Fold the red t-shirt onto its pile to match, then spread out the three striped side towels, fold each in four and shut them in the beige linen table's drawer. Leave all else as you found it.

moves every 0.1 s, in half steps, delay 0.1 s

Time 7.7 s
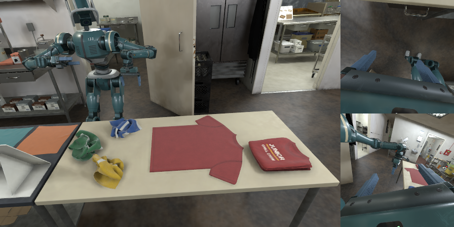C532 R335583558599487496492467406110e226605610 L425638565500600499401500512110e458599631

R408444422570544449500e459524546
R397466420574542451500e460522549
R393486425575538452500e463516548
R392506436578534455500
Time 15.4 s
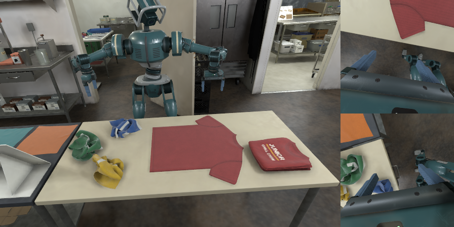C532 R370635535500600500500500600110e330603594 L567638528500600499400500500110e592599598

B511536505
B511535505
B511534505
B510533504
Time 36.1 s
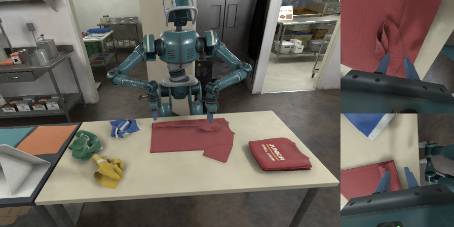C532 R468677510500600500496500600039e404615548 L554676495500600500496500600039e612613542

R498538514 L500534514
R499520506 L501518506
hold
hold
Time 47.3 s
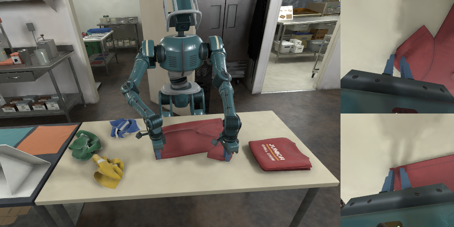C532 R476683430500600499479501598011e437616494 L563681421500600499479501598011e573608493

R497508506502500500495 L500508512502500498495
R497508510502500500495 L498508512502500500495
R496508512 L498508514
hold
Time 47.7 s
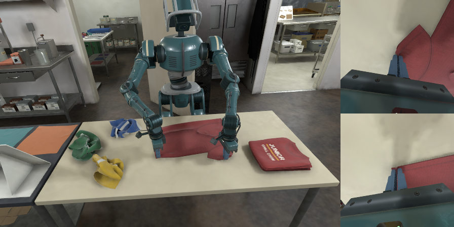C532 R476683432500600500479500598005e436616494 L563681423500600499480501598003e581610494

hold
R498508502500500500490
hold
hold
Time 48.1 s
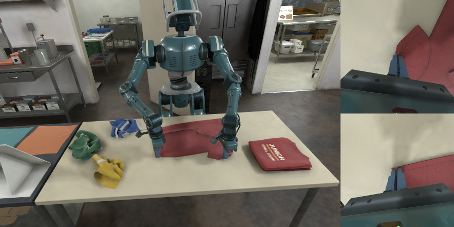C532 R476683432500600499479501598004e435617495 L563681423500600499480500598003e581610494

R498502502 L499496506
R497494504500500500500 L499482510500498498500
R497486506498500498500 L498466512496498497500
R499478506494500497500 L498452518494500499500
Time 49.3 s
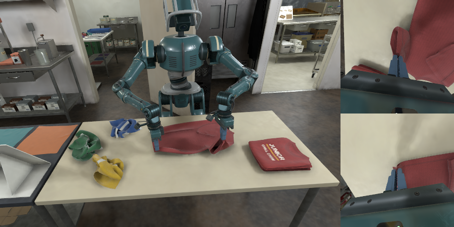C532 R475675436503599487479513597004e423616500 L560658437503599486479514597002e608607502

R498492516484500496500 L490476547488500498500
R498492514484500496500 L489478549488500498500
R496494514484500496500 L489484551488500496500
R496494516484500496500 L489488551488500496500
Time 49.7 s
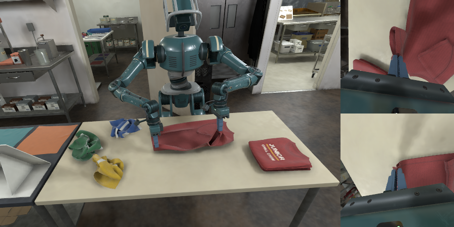C532 R474673440506596474480526594004e416617505 L557653449506597476479525595002e615607506

R498498516482500496500 L489494551488500498500
R498500514482500498500 L489498553488500498500e518502515
R498502512484500498500 L489506553488500496500e515504512
R496504512486500496500 L489510551488500496500
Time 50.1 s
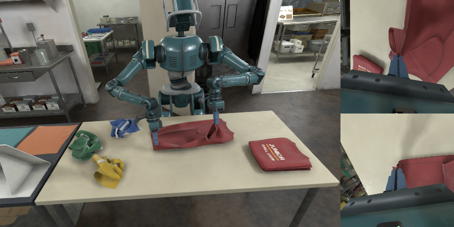C532 R474672443508592462481538590004e410618510 L555653461508594466480534592002e619608509

R496506512486500496500 L489518549488500498500
R499506510484500496500 L489520549488500498500
R499506508484500496500 L490524547488500496500
R499508508486500496500 L490528547488500496500
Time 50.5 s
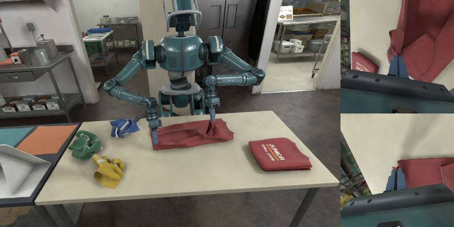C532 R473673445510587452482549586004e406619515 L553657471510590458481543588002e620612512

R499510506486500498500 L490532543488500498500
R499510506486500498500 L492536541488500498500
R499510504486500496500 L493540535488500496500
R499512504488500496500 L492542531488500496500
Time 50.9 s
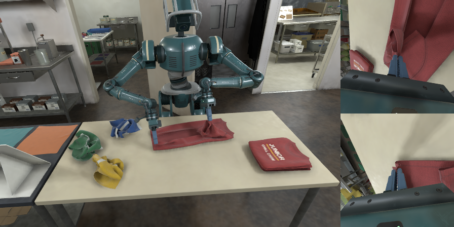C532 R473675446512582444483557580004e404621519 L551664480511586450482551584002e619618515

R498514502490500499500 L492546529490500499500
R500514502490498499500 L494546527490500499500
R500510502492500499500 L495538520492500499500
R500508502494500499500 L496528512
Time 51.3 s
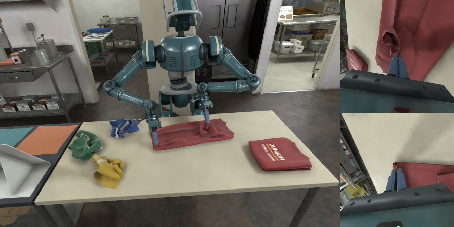C532 R473678447513578439484562576004e404623522 L550673485512582444482557580002e617624517

L499516506498500500500
hold
hold
hold
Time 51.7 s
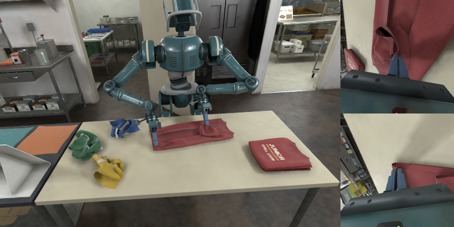C532 R473679447513577438484564575004e404623522 L549676486513581443482558579002e617626518

hold
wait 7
R500500500502500500500 L497502504502500500500
R502500500504500501500 L497504510
R502500500504500501500 L496506514504502501500
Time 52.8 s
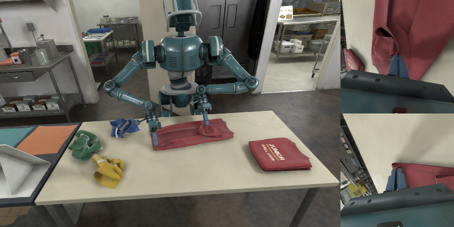C532 R473679447513578439484562576004e404623522 L549676487512582444482557580002e617626518

L496506514e498496498
R500500500502500500500 Le499496496
L498500502
L500500500502500500500
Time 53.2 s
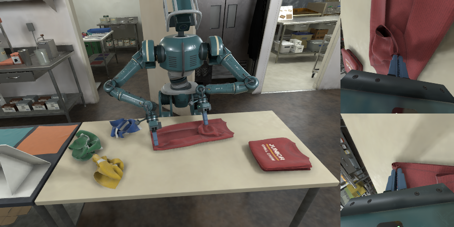C532 R473679447513579440484561577004e404623521 L549677489512583445483556581002e617626518

hold
L500500500
hold
hold
L500500502
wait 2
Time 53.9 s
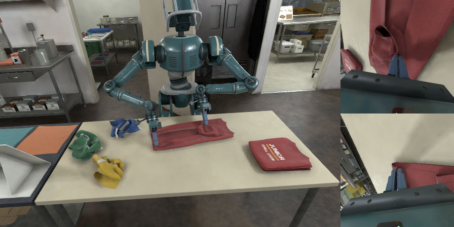C532 R473679447513579440484561577004e404623521 L549677489512583445483556581002e617626518

hold
R498500502504500501510 L500500502502500500506
R498500502510500503512 L499500504506500503514
R497502504516500504500 L499500506512500504500
R499502508522500505504e509484475 L499500510516500504505
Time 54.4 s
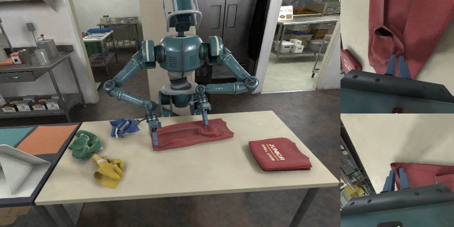C532 R473679447512582444483557580016e405622519 L548677489511585448482553583016e617625518

R499500510525500505500 L496500512518500504500
R499500510525500505500 L496500514520500505500
R498502514525500505500 L498500514522500503500
R496500518525500505504 L498500516524500503504
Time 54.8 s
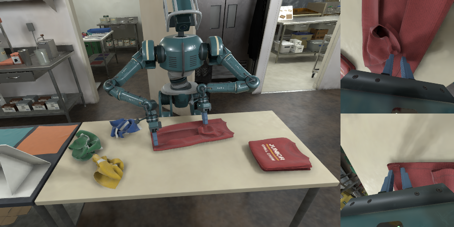C532 R472679450508592462481539590020e407619514 L548677492508592462481539590020e618624518

R495500524527500506500 L495500522525500505500
R494498529525500505500 L495498525525500505500
R493496533525500505500 L495496525525500505500
R494492531525500505504 L495492524525500505504
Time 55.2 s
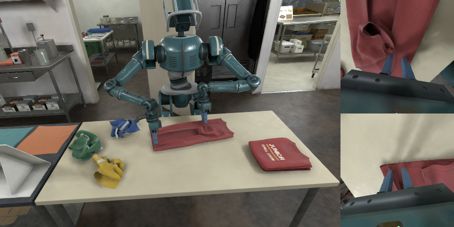C532 R471679455505597478479523595024e409618512 L547676497505597478480523595024e619623518

R495482524524500505500 L496482516524500505500
R496472516520500505500 L499472510520500505500
R497464508514500504500 L499466506514500502500
R499462504510500503500 L499466504510500501500
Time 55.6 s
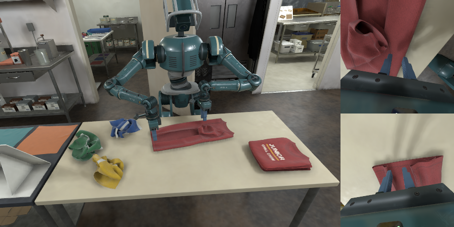C532 R470674460501600494479506598028e410615509 L546672500501600493479507598028e619621516

R500460502506500503500 L500466502506500501500
R499462504506500501500 L500466500504500501500
R500462502 L500466500504500501500
R498462502504500501503 L500466500504500501503
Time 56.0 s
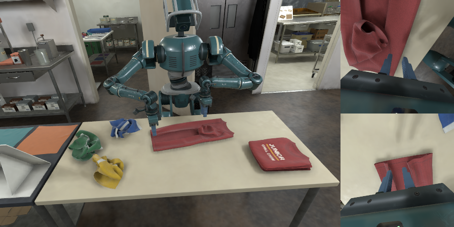C532 R470666460500600499479501598028e410612507 L546664500500600498479502598028e619618515

R500460500 L500466500
R500462500 L500466500502500500500
R500470500 L500472500
R500478500 L500482500
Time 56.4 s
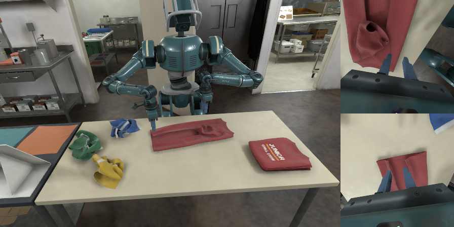C532 R470657460500600500479500598031e410609506 L546657500500600500479500598031e619615513

R500488500 L500490500
R500496500
hold
hold
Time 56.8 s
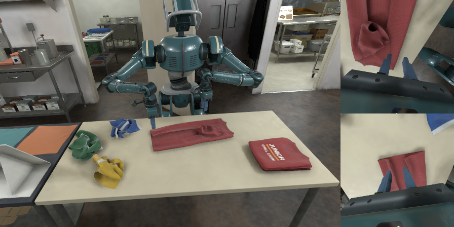C532 R470655460500600500479500598031e410609505 L546655501500600500479500598031e619615512

L501502494500492500500
L499502490500484500500
L500500484500474500500
L501500478498468500500e498496498
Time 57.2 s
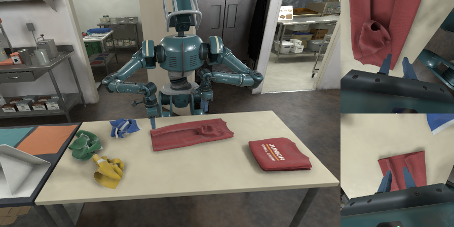C532 R470655460500600500479500598031e410609505 L546655498500600500465500594031e618615512

L502502474498464500500
L502504474498464500500
L502504472496466499500
L502504470496466499500
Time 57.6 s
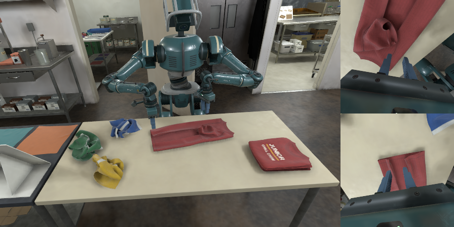C532 R470655460500600500479500598031e410609506 L546656493500600498445502583031e617615512

L502504470496464501500
L502506468494464501500
L503506466494466499500
L503506466494466499500
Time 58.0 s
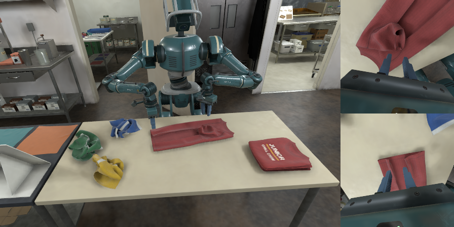C532 R470655460500600500479500598031e410609506 L547657486501600495425504566031e616616511

L503508466494464501500
L503508466494466503500
L505508462492466501500
L503510462492466501500
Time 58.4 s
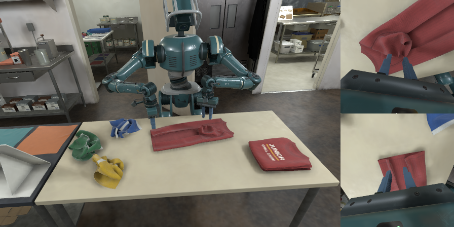C532 R470655460500600500479500598031e410609506 L548659478502599490410506544031e615618511

L503510462492466503500
L503510460492466503500
L505510460490466503500
L505512460489466505500
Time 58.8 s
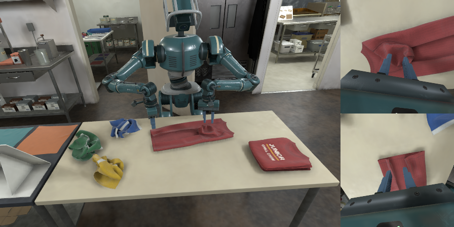C532 R470655460500600500479500598031e410609506 L549661469504599484402506516031e613620511

L506514458489466505500
L506516454489466505500e493502495
L508518453487468504500e494504497
L510524453485470504500
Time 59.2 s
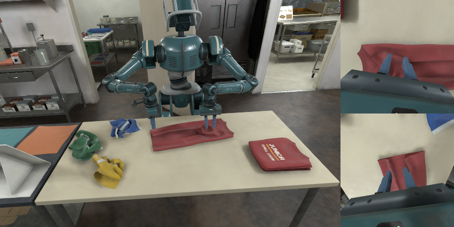C532 R470655460500600500479500598031e410609506 L550664460505597478400504494031e611621510

L509540463483474504500
L507554475484480502500
L503554492486490500500
L499542506
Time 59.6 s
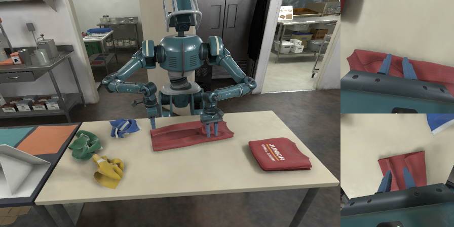C532 R470655460500600500479500598031e410609505 L552674454507595468402500479031e610626513

L499524508496500499500
hold
L500502502500500500497
hold
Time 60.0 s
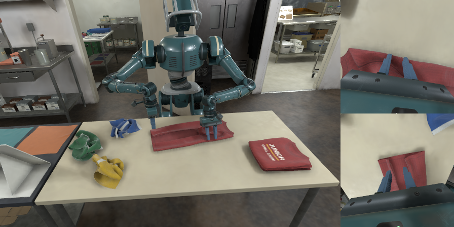C532 R470655460500600500479500598031e410609505 L551677455507594467402500479028e610627514

L500500500
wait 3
L497500508500500500503
L496500518
L494502529
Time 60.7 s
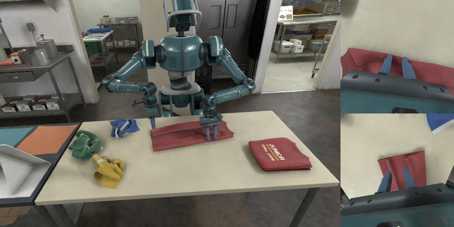C532 R470655460500600500479500598031e410609506 L551677456507594467402500479031e610628515

L493502535
L491500539
L492500541
L492500541500500502500
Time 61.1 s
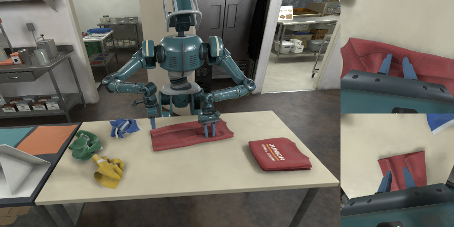C532 R470655460500600500479500598031e410609506 L549678464507594467402500479031e612630517

L492500541502500502497e509502509
L490500541
L491500539504500501500
L490502541
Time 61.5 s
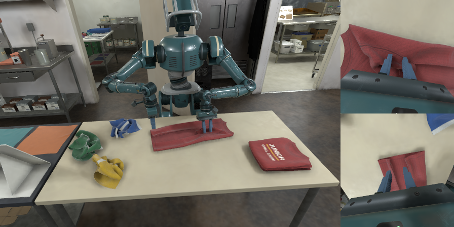C532 R470655460500600500479500598031e410609506 L547678473506594467402499479028e613631519

L492500541504500501500
L492500541506500501500
L492500541508500501503
L490500541508500501500
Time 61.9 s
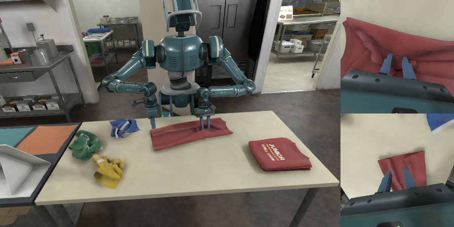C532 R470655460500600500479500598031e410609506 L546678482506595471402499479028e613633521

L490500543508500501500
L490498543510500501497
L490492541514500502500e498500500
L491482537520500505500e499494494
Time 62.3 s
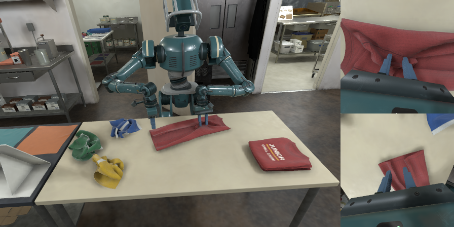C532 R470655460500600500479500598031e410609506 L544677491505597477402500479028e613634523

L494474529524502505500
L496466518522500505500
L497462508518500504500e499480478
L499460504514500502503e504466470
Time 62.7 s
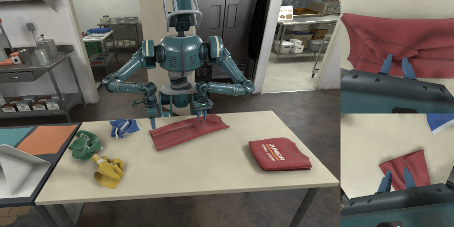C532 R470655460500600500479500598031e410609506 L542671496501600492402499479028e612631520

L502462502510500501500e506462471
L500468502508500501500e505468476
L500478500e504476484
L500488498502500500500e501486492
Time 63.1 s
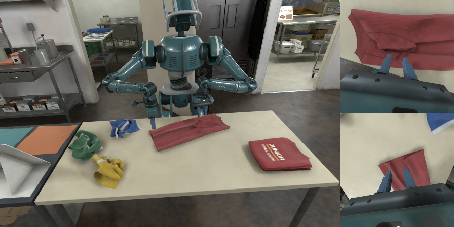C532 R470655460500600500479500598031e410609505 L542663497500600499402500479031e613625514

L500496500
hold
hold
L502508502500498500500
L503516506500496500505e508496503
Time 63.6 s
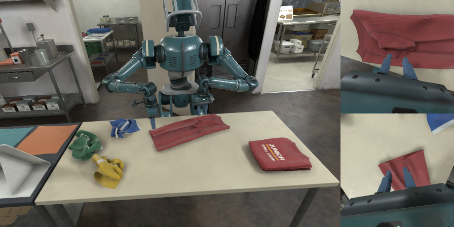C532 R470655460500600500479500598031e410609506 L542663497500600500402500479031e614624515

L504524513500494500500e509498505
L504530517500492500509
L504534519500492500500
L504534517500492500500
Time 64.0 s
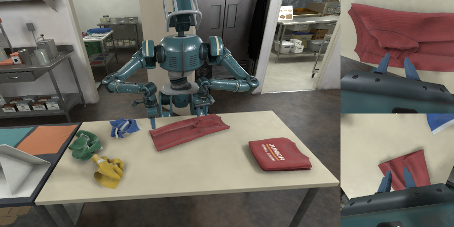C532 R470655460500600500479500598031e410609505 L543669500500600500404500473040e615626517

L504528513500494500500
L505520509502496500500
L501510504
hold
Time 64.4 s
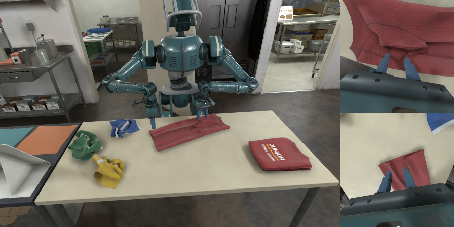C532 R470655460500600500479500598031e410609505 L544674502500600501404500470040e616627519

hold
hold
L500504500
L498508500
L498514498
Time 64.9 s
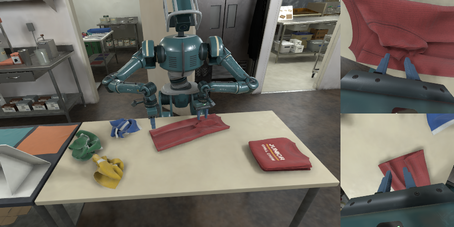C532 R470655460500600500479500598031e410609505 L544675502500600501404500470040e616628519

L498518498498500500500
L498520498
L498520498
L498518498
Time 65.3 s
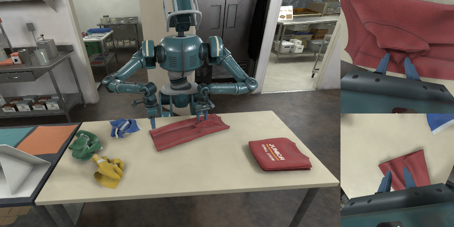C532 R470655460500600500479500598031e410609505 L544679502500600500404500470040e616629520

L498512498
hold
L500502500
hold
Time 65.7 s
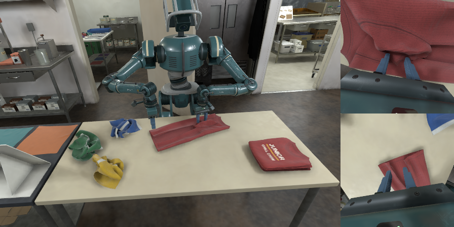C532 R470655460500600500479500598031e410609505 L543680502500600500404500470040e616630521

hold
L500500500500500500488
L500500500500498500490
L500500500500498500490
L500500500500500500490
L500500500500500500490
